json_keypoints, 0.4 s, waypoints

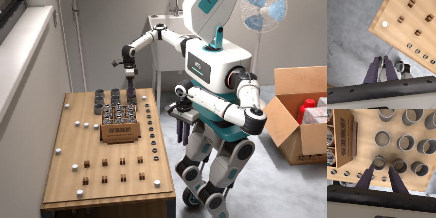R 337 -416 125, 0 0 -100, -34 -94 0, 48. L 363 239 206, 0 0 -100, 36 -93 0, 20. Base. Camera 1030 1347 1145, -39 -76 -51, -89 46 0
{"right": {"points": [336.6, -416.3, 245.1, 348.0, -383.9, 125.2, 325.0, -447.8, 125.0]}, "left": {"points": [363.3, 239.3, 326.2, 370.2, 220.4, 206.2, 356.0, 257.6, 206.1]}, "base": [0.0, 0.0, 0.000]}

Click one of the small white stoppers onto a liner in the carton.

{"right": {"points": [222.6, -486.6, 191.2, 233.7, -454.3, 71.3, 210.6, -518.2, 71.2]}, "left": {"points": [363.1, 239.2, 326.2, 370.1, 220.4, 206.3, 355.9, 257.6, 206.2]}}
